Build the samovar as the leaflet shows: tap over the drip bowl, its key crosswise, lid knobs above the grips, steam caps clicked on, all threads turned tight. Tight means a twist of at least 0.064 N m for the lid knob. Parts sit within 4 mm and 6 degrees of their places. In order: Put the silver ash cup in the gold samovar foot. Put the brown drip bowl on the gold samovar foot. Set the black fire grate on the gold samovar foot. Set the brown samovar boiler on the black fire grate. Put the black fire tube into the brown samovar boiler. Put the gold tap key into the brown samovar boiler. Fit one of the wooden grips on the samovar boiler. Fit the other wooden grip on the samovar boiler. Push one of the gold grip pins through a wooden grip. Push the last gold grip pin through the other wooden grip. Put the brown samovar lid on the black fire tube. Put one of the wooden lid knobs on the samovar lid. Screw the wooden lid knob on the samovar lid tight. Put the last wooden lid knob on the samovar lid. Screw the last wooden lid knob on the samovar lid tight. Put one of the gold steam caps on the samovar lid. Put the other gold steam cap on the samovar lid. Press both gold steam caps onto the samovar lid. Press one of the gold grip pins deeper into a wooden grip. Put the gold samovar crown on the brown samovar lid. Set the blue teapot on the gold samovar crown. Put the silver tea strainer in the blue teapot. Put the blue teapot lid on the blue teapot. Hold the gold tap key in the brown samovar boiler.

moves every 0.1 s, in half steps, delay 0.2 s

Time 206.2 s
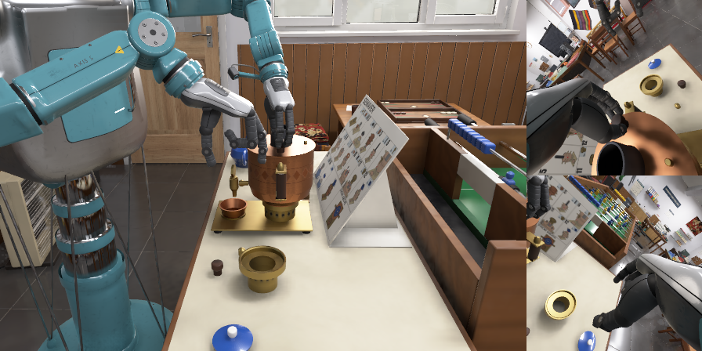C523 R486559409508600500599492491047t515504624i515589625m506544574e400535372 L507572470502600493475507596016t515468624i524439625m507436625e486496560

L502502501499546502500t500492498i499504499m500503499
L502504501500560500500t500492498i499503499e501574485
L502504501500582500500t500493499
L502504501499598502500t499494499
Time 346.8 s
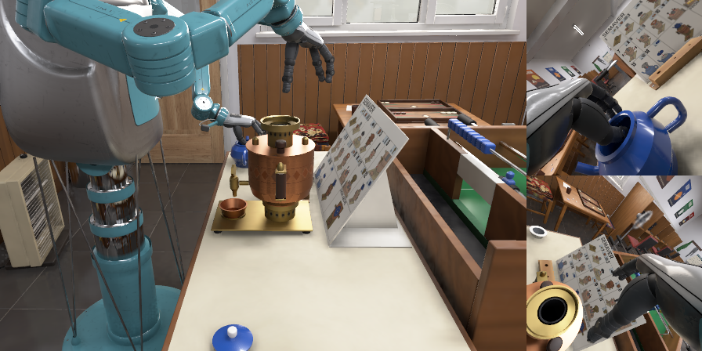C523 R522542478507600505579492560096t515488623i524603625m506606626e461518404 L492614582545589498411545505026t515474624i523433626m506432625e437529632

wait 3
Lt500497500i500504500m500503500
Lt500495500i500505500m500505500
Li500506500
Lt500496500i500506500m500505500
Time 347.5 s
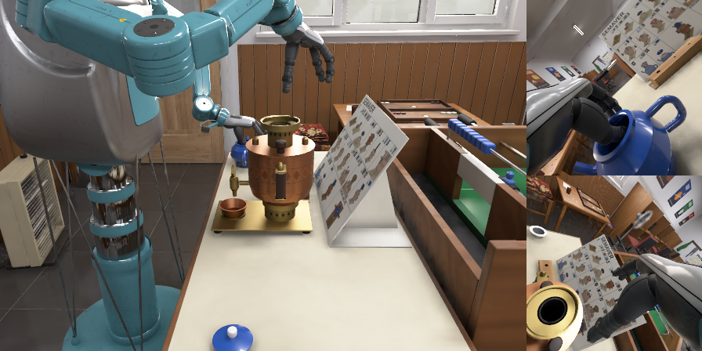C523 R522542478507600505579492560096t515488623i524603625m506606626e461518404 L492615582545589498411545505021t515471624i523436626m506435625e437529632

Lt500496500i500506500m500505500
Lt500496500i500506500m500505500
Lt500496500i500501499m500505500
Lt500496500i500500499m500505500
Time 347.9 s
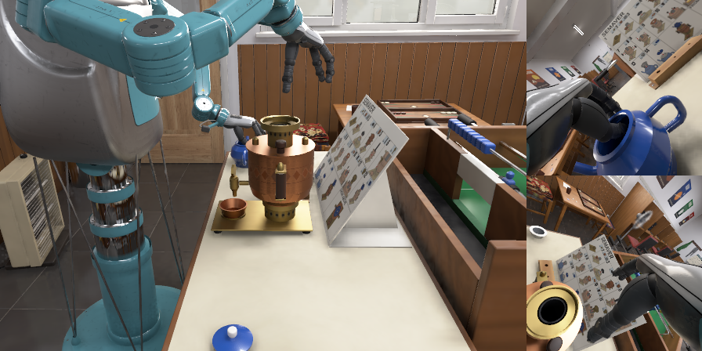C523 R522542478507600505579492560096t515488623i524603625m506606626e461518404 L492614582545589498411545505009t516466624i524442626m506441625e437529632

Lt499496500m500500499
Lt499495500m500499499
L500502500t500495500
Lt500495500
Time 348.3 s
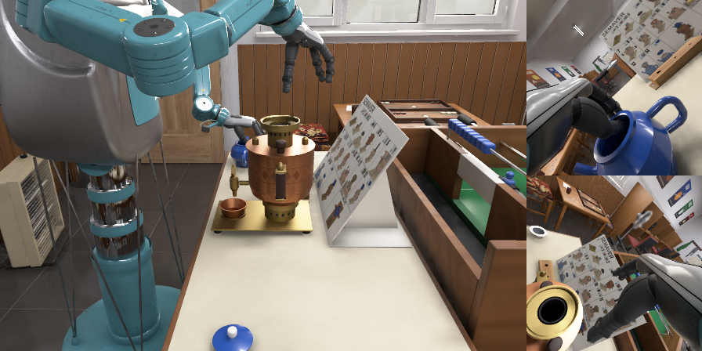C523 R522542478507600505579492560096t515488623i524603625m506606626e461518404 L492614582545589498411545505006t515462624i524441625m506441625e437529632

Lt501497498i500502499m500502499
Lt501495498i499504499m500504499
L500498500t501493497i499505499m500506498
L500494500t501492497i499505499
L500488500t501491497
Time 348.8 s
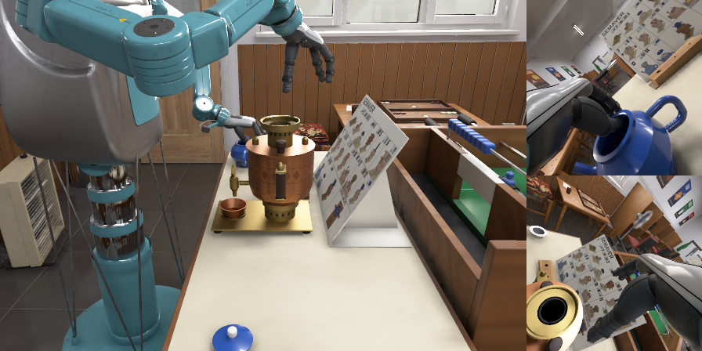C523 R522542478507600505579492560096t515488623i524603625m506606626e461518404 L492614582545589498411545505001t515459624i523442625m507442625e437529632

L500476500t501489496
L500464500t501488496i499505499e493476512
L500452500t501487495i499505498m499504498e492468516
L500448500t501486495i499506498m499505498
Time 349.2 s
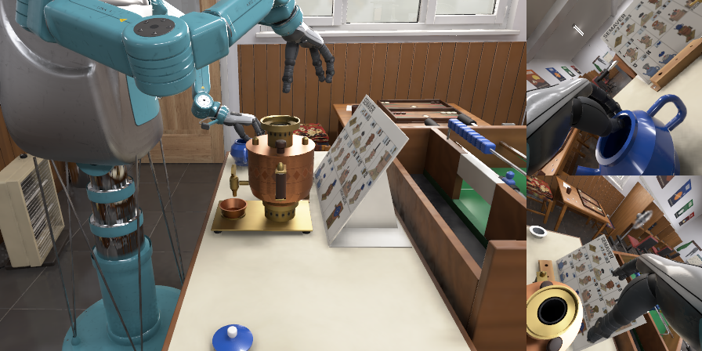C523 R522541478507600505579492560096t515488623i524603625m506606626e461518404 L492610582545589498411545505001t515459624i523443625m507443624e436526634

L500466500t501485494
L500486500
Lt502483493i499507497m500506497
hold
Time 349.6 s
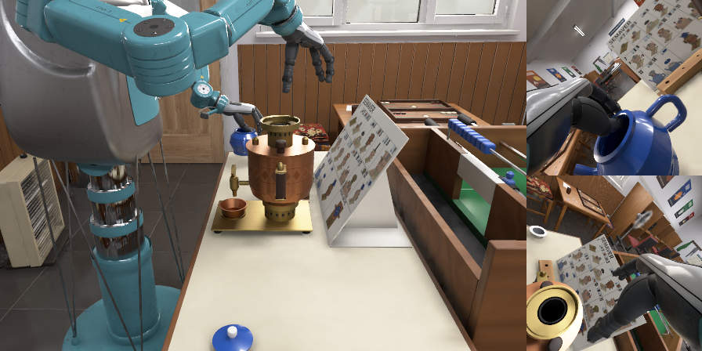C523 R522542478507600505579492560096t515488623i524603625m506606626e461518404 L492603582545589498411545505000t515459624i523443625m506444624e434522636

Lt502482492i499508497m500507497
L500500500499500502500t502481492m499508497
Lt502480491i498508497
hold
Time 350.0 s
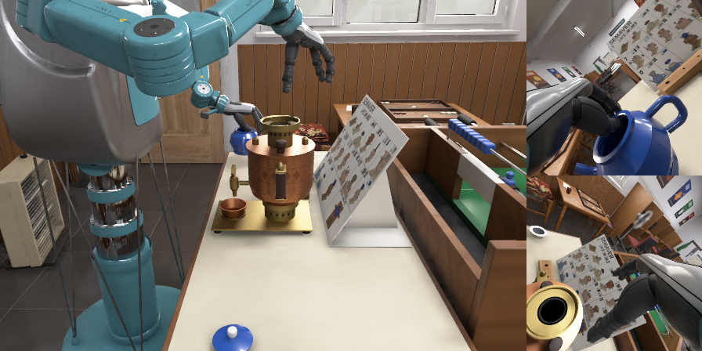C523 R522542478507600505579492560096t515488623i524603625m506606626e461518404 L492603582545589498411545505000t515458624i524444625m506444625e434522636

Lt503478490i498509496m500509496
hold
Lt503476489i498510496m499510495
hold
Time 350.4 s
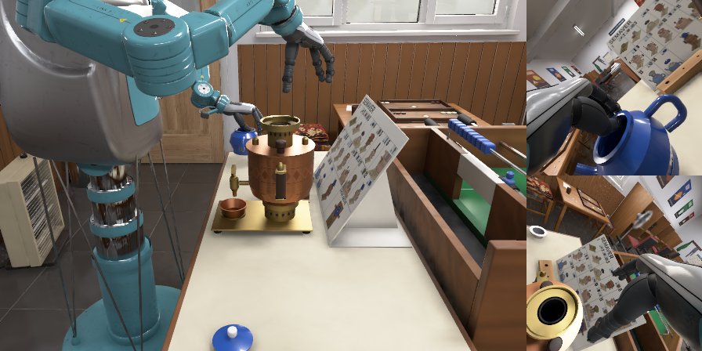C523 R522542478507600505579492560096t515488623i524603625m506606626e461518404 L492603582545589498411545505000t515458624i524444624m507444625e434522636

Lt504475488i498510496
hold
hold
hold
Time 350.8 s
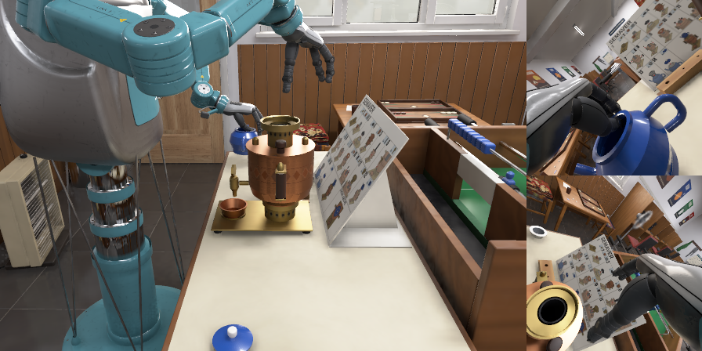C523 R522542478507600505579492560096t515488623i524603625m506606626e461518404 L492603582545589497411545505000t514458624i523444625m505444624e434522636

hold
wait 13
R500500479500504500500 L504482484
R497500458500510500500 L509462466
R495500436500516500500 L512444448
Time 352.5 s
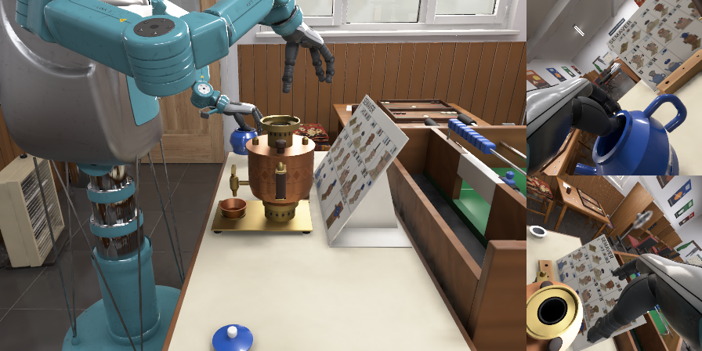C523 R522542477507600505580492559096t515488623i524603625m506606626e460518403 L492602581545589497411545505000t514458624i524444625m505444624e434522636

R496500423500520500500 L515436438
R498502410500522500500 L519430431
R498502406500524500500 L519430426e550500474
R496500405500524500500 L518430423e560502464
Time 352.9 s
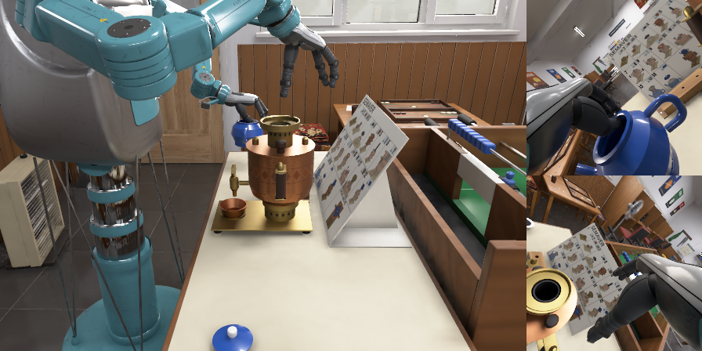C523 R521542461507600504587491548096t515488623i524603625m506606626e452517394 L495589569545589498411545505000t515458624i524444625m505444624e439522634

R496500410499522502500 L519432422501500498500e566504456
R497500424499520502500 L520434420e571504447
R497500442500516500500 L523434419e573500439
R497500467 L523436419e570496435
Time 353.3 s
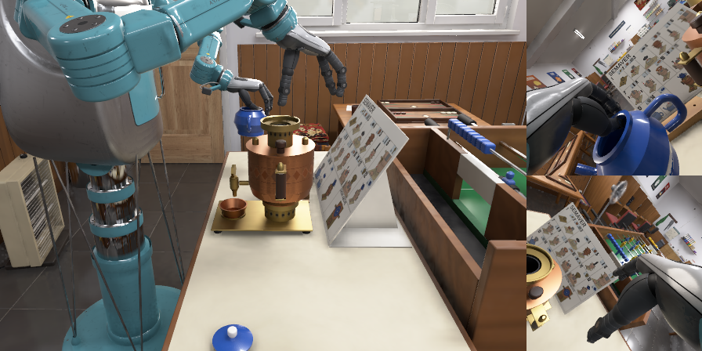C523 R520542441508600503594492532096t515488623i524603625m506606626e442515386 L500573550546589498411546505000t515458624i524444625m505444624e453522625

L521438418e567496425
L520440415e565492419
L520442415e561488415
L523440415501500498500e555484414
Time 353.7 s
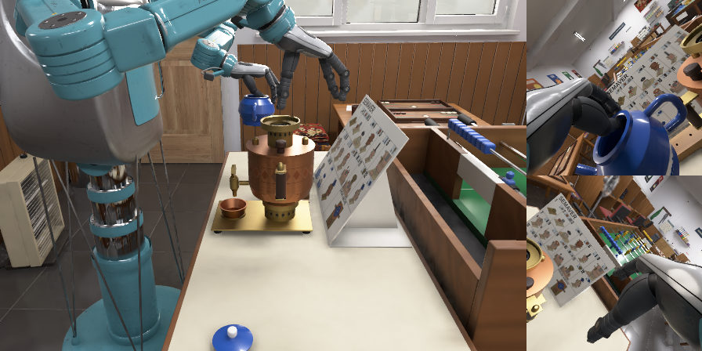C523 R520542438508600503595492530096t515488623i524603625m506606626e439515384 L503562535545589498411545505000t515458624i524444625m505444624e467522610

R500500500 L522440416e545482411
L520442415e539478414
L521442414e533476413
L523442415e526474412
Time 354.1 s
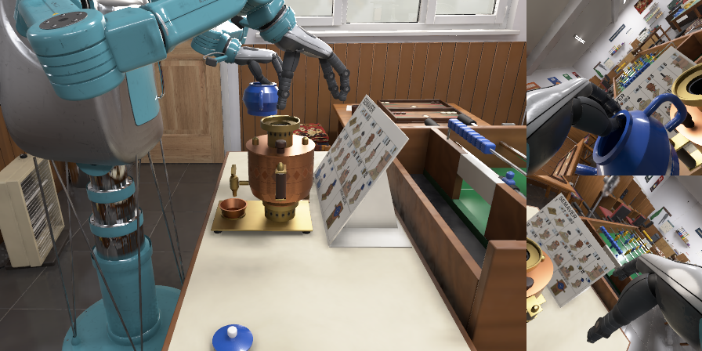C523 R520542438508600503595491530096t515488623i524603625m506606626e440514384 L508550517546589498411546505000t515458624i524444625m505444624e477518591

L523442415500500500500e521470414
L521446414e515470413
L522454412e507474413
L519480417e501486421
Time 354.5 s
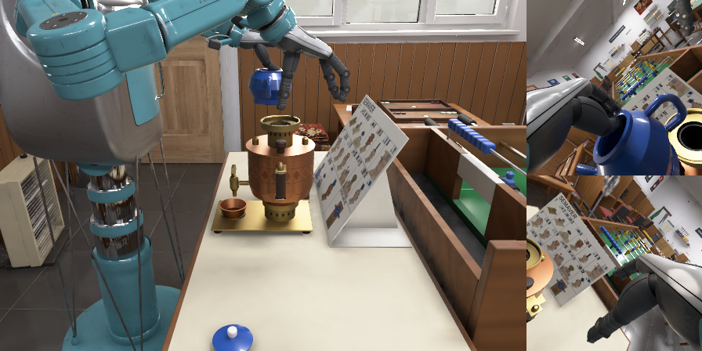C523 R520542438508600503595492530096t515488623i524603625m506606626e440515384 L513539498546589499411546505000t515458624i524444625m505444624e482512572

L517508430
L511534458
L503546486
L500534500t503475488i498511495
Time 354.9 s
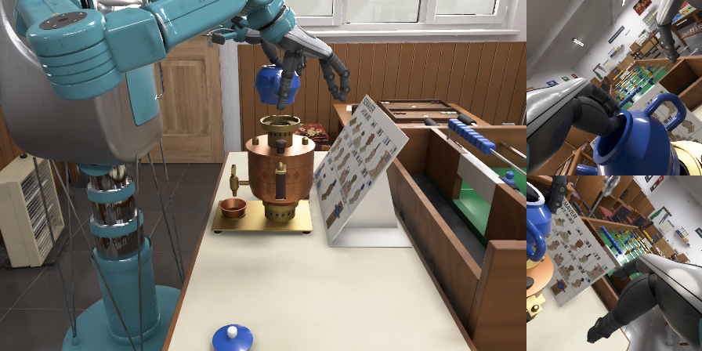C523 R520542438508600503595492530096t515488623i524603625m506606626e440515384 L516539484546589499411546505000t515458624i524444625m505445624e481512559

hold
hold
L500500500500500500500
hold
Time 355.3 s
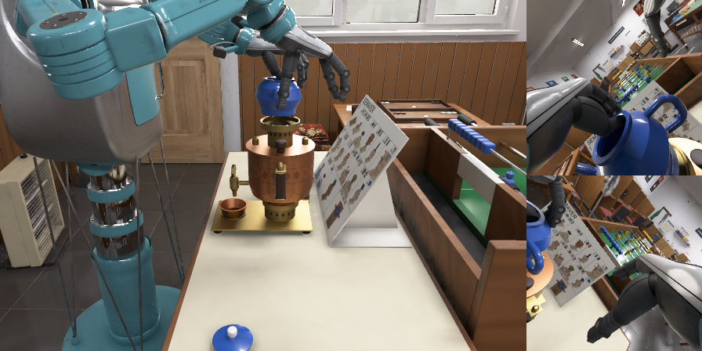C523 R520542438508600503595491530096t515488623i524603625m506606626e440515384 L516543484546589499412546505000t515458624i524445624m505444624e481514559

hold
hold
hold
hold
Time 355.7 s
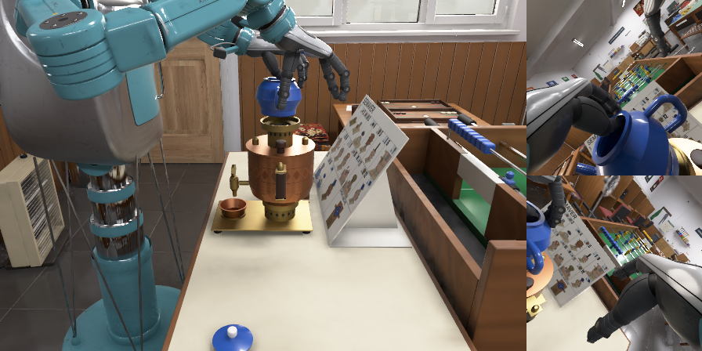C523 R520542438508600503595491530096t515488623i524603625m506606626e440515384 L516544484547588499412547505000t515458624i524445624m505444624e481514559

hold
hold
hold
hold
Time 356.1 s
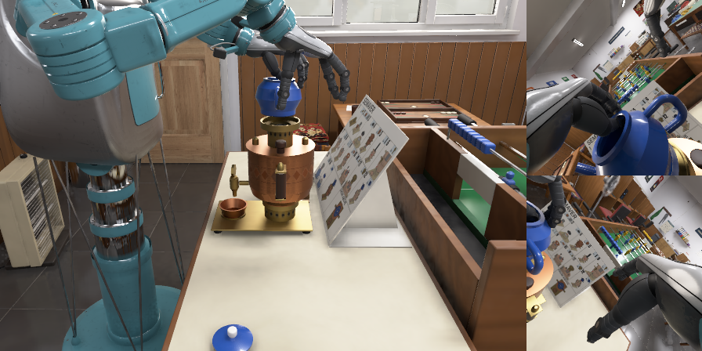C523 R520542438508600503595491530096t515488623i524603625m506606626e440515384 L516544484547588499412547505000t515458624i524445624m505444624e481515559

hold
hold
hold
hold
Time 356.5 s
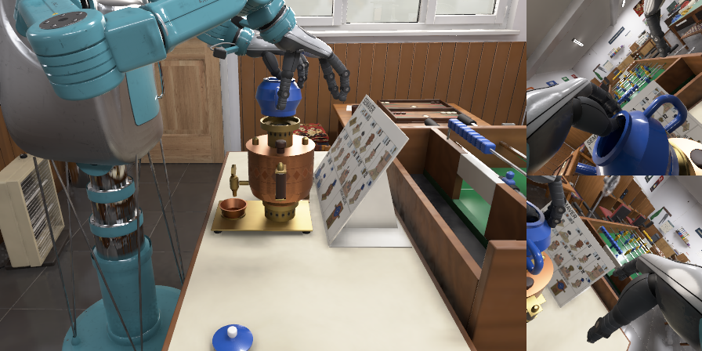C523 R520542438508600503595491530096t515488623i524603625m506606626e440515384 L516544484547588499412547505000t515458624i524445624m505444624e481515559

L503502499509496496500
L505506498515492492500
L504512497512494495500
L501514498
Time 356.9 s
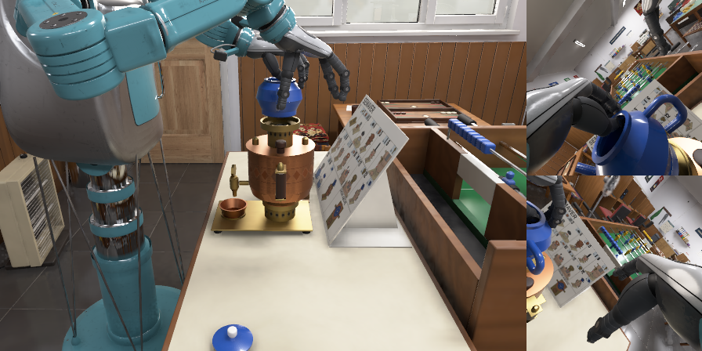C523 R520542439508600503595492530096t515488623i524603625m506606626e440515384 L517544484549587505413549505000t515458624i524445624m505444624e480514556

L499518502
L499516502e500504500
L500514500e500502500
L500510500e499502497
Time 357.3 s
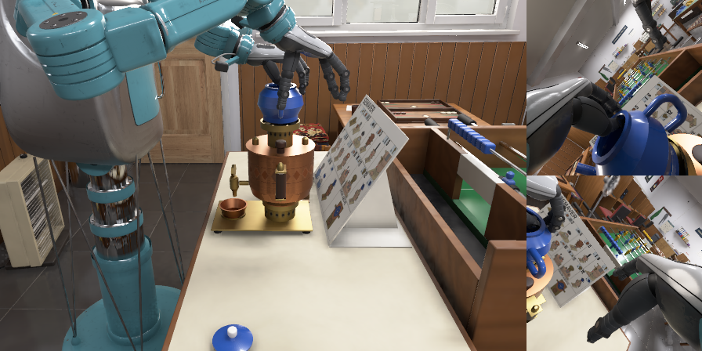C523 R520542439508600503595492530096t515488623i524603625m506606626e440515384 L517548484550586507413549505000t515458624i524445624m505444624e480516555

L498508499e498504499
L498506499e498502499
hold
hold
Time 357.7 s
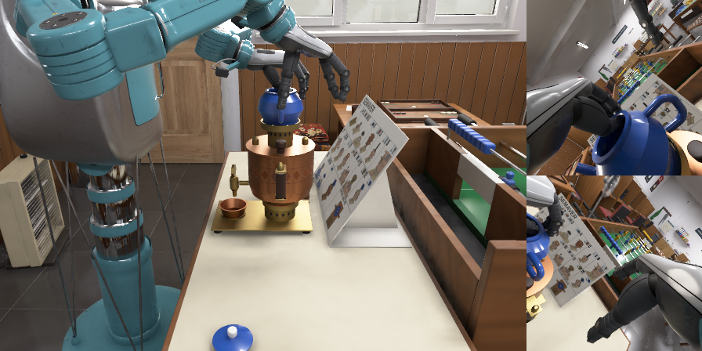C523 R520542439508600503595491530096t515488623i524603625m506606626e440514384 L517550484550586507413549505000t515458624i524445624m505445624e480516555

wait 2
L500500500500500500500t502481492i498509497m500508496
Lt501493498i499503499m500503499
Lt500501500i500499500m500499500
Lt500501500i500499500
Lt500501500i500498500m500498500
Lt500502500i500498500m500497500
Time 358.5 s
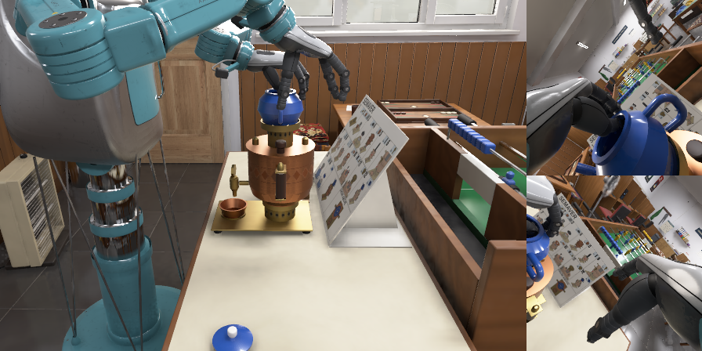C523 R520542439508600503595491530096t515488623i524603625m506606626e439514384 L517550484550586507413550505002t515460624i524443625m505444625e479516555

Lt500507500i500494500m500494500
Lt500513500i500489501m500490501
Li500491501m501492501
Li500496500
